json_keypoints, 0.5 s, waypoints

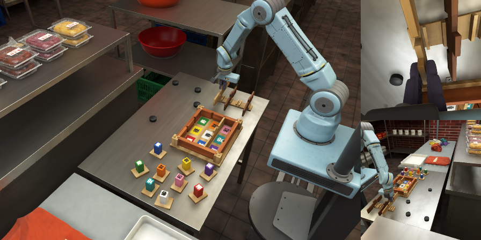R 531 -146 90, -1 0 -100, -100 -4 1, 7. Camera 142 1046 938, 35 -67 -66, -88 -48 3
{"arm": {"points": [531.8, -145.9, 210.2, 544.7, -145.3, 90.1, 517.7, -146.3, 90.3]}}

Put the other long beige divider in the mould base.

{"arm": {"points": [521.6, -40.1, 243.6, 531.2, -39.8, 123.6, 511.1, -40.2, 123.7]}}
